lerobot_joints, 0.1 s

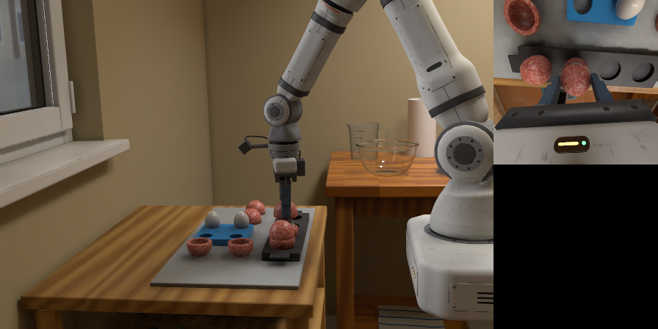R joints 20 19 129 0 31 -30, 430 -135 92, 0 0 -100, 17 -99 0, 52. Torso joints 556. Base. Camera 267 1190 440, 18 -97 -18, -98 -18 -4
{"j1.pos": 20.1, "j2.pos": 19.4, "j3.pos": 129.2, "j4.pos": 0.0, "j5.pos": 31.1, "j6.pos": -30.0, "grip.pos": 47, "t1.pos": 556.1, "forward.pos": 0.0, "left.pos": 0.0, "turn_left.pos": 0.0}

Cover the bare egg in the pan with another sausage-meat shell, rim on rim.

{"j1.pos": 20.0, "j2.pos": 21.5, "j3.pos": 129.7, "j4.pos": 0.0, "j5.pos": 28.5, "j6.pos": -29.9, "grip.pos": 46, "t1.pos": 556.2, "forward.pos": 0.1, "left.pos": 0.0, "turn_left.pos": 0.0}
